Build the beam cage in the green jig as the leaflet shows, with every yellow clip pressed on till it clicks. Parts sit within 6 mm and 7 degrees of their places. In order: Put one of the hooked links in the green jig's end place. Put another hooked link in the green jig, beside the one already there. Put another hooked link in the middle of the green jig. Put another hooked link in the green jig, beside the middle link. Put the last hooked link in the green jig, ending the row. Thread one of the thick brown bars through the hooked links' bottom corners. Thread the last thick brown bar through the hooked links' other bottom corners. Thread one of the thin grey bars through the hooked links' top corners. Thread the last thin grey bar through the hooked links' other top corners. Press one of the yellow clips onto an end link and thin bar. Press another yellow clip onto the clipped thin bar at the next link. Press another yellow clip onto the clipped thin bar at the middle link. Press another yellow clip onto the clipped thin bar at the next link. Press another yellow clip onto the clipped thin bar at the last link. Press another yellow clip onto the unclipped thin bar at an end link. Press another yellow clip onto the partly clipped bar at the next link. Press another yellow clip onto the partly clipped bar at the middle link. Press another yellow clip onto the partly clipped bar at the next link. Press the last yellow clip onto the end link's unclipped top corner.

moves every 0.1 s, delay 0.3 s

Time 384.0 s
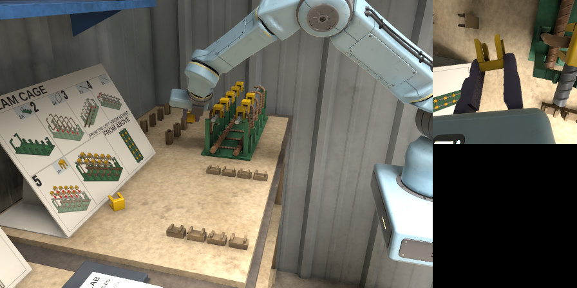C523 R488578505485587548598521493024e556496441

R540478542484532514500
R541488543485533516500
R540496543486534519500e523488529
R539502543486534523500e524490530
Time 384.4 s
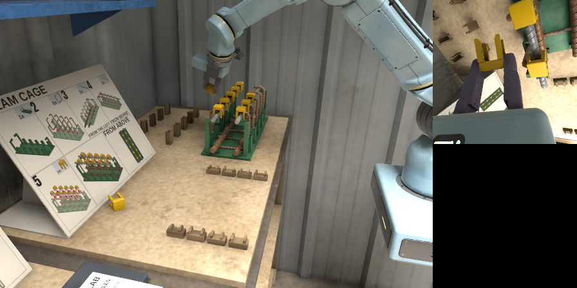C523 R503563520485595529580529447024e567486455

R536506540486533525500e526491533
R529507534486530526500e527492532
R522507527486526526500
R517507521486523525500
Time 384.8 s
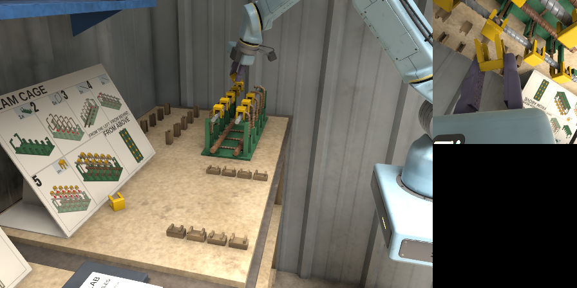C523 R520562539467593519532530410024e578481469

R512506516486520524500
R507505510489514519500
R503505505493508512500
R501504502496504507500
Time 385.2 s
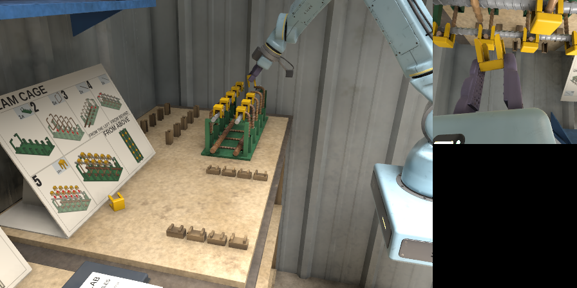C523 R530565551441579518486511402024e589480482

hold
hold
hold
hold
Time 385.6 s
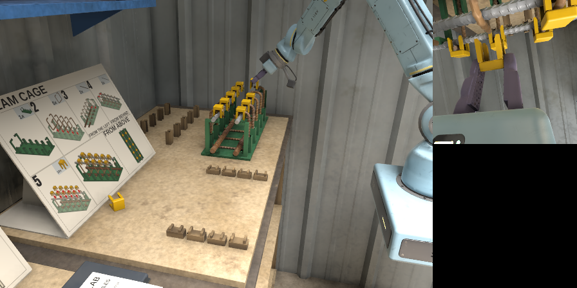C523 R531566553430570518474498404024e591480486

R500507500
R500513501500501499500
R500515501
R500514500
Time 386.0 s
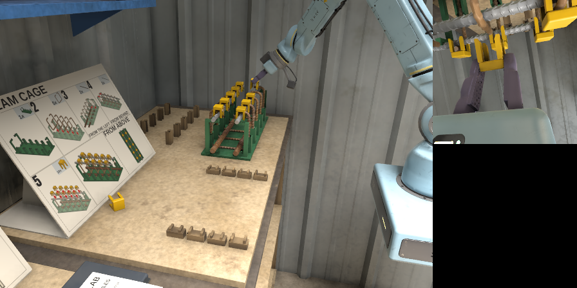C523 R531567553430569517474498403024e591481486

R501513500
R501512500
R500510500
R500512499
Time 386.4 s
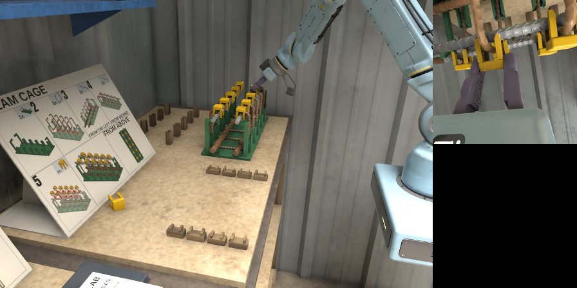C523 R531574553431570518473498404024e589483489

hold
hold
R500506500
R500502500
